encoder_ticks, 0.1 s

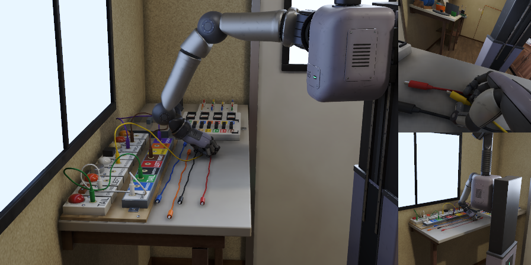R joints 96 32 6 72 -32 -71 -141, 315 -379 -6, -28 -43 -86, -85 53 1, 9, tips 15 24 90, 15 55 91, 5 36 62, -8 34 56. Torso joints 828. Base. Camera 586 1248 543, -14 -95 -28, -99 15 0
3142,2412,2113,2869,1681,1238,439,9,15,24,90,15,55,91,5,36,62,-8,34,56,828,0,0,2048

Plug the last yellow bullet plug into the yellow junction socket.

3137,2412,2114,2864,1682,1240,439,10,15,23,90,14,56,93,5,36,62,-8,34,56,828,0,0,2048
